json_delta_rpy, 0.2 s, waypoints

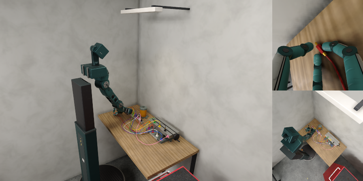R 392 302 870, -24 73 -64, 21 -60 -77, 22, tips 0 -19 153, 17 10 152, -16 9 153. Base. Camera -620 -1319 1940, 60 71 -37, 77 -64 2

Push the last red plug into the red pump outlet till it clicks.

{"arm": {"position": {"x": 0.0, "y": 0.0, "z": -4.1}, "rotation": {"roll": -0.1, "pitch": 0.0, "yaw": 0.0}, "grip": 0.09, "thumb": {"thumb_x": 0.0, "thumb_y": 4.3, "thumb_z": 0.0}, "index": {"index_x": -3.5, "index_y": -1.7, "index_z": 0.1}, "middle": {"middle_x": 4.1, "middle_y": -2.5, "middle_z": 0.2}}}
